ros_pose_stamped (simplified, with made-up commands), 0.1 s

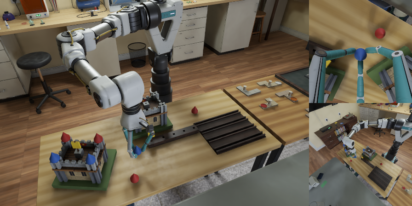R 576 -469 80, 0 0 -100, -26 -97 0, 27, tips 0 -20 199, 17 10 199, -17 10 199. Base. Camera 1082 -665 720, -69 38 -61, 51 86 -4
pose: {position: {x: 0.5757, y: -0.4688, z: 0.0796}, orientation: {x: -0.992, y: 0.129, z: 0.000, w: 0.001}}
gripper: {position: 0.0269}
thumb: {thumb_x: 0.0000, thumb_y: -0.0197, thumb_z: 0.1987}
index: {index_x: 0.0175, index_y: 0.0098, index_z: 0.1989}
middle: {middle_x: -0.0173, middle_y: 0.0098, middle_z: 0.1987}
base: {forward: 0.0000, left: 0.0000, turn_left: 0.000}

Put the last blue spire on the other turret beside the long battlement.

pose: {position: {x: 0.5540, y: -0.4359, z: 0.1277}, orientation: {x: -0.993, y: 0.118, z: 0.000, w: 0.001}}
gripper: {position: 0.0121}
thumb: {thumb_x: 0.0000, thumb_y: -0.0102, thumb_z: 0.1961}
index: {index_x: 0.0049, index_y: 0.0027, index_z: 0.1943}
middle: {middle_x: -0.0047, middle_y: 0.0030, middle_z: 0.1942}
